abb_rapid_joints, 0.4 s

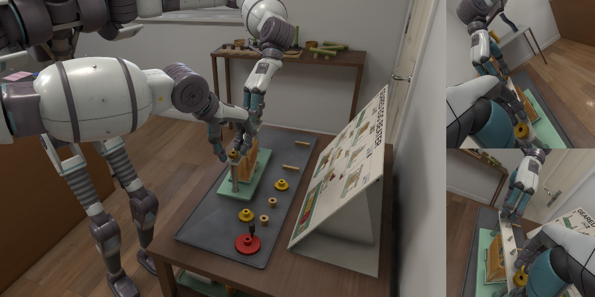R joints 105 32 -96 105 89 -43 -8, 634 100 155, 2 4 -100, 18 98 4, 35, tips 21 30 154, 34 85 155, 8 86 154. L joints 102 78 -93 116 111 -50 -46, 561 300 155, 0 -4 -100, -29 96 -4, 36, tips 21 -30 153, 34 -86 155, 9 -86 154. Torso joints 502. Base. Camera 1102 -402 605, -59 60 -54, 74 67 -6
T_ROB_R: MoveAbsJ [105.4,32.1,-96.3,105.1,88.7,-43.4,-8.2], vmax, fine, tool0;
T_ROB_R: g_MoveTo 34.8;
T_ROB_R: Set_thumb [21.1,30.4,153.6];
T_ROB_R: Set_index [33.6,85.4,154.9];
T_ROB_R: Set_middle [8.5,85.9,154.2];
T_ROB_L: MoveAbsJ [101.8,77.6,-93.5,115.9,111.4,-50.2,-46.2], vmax, fine, tool0;
T_ROB_L: g_MoveTo 35.7;
T_ROB_L: Set_thumb [21.4,-29.8,153.0];
T_ROB_L: Set_index [33.6,-86.2,154.7];
T_ROB_L: Set_middle [9.2,-85.6,154.4];
Set_torso [502.1];
Set_base [0.0,0.0,0.0];

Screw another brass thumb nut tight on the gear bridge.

T_ROB_R: MoveAbsJ [94.6,27.4,-81.3,94.1,105.0,-63.2,-47.6], vmax, fine, tool0;
T_ROB_R: g_MoveTo 34.9;
T_ROB_R: Set_thumb [21.1,30.5,153.6];
T_ROB_R: Set_index [33.6,85.3,154.9];
T_ROB_R: Set_middle [8.5,85.7,153.8];
T_ROB_L: MoveAbsJ [102.2,82.1,-95.8,125.1,83.4,-40.1,-2.8], vmax, fine, tool0;
T_ROB_L: g_MoveTo 35.8;
T_ROB_L: Set_thumb [21.6,-29.9,153.1];
T_ROB_L: Set_index [34.1,-85.9,154.7];
T_ROB_L: Set_middle [9.2,-85.7,154.4];
Set_torso [503.1];
Set_base [0.0,0.2,0.0];
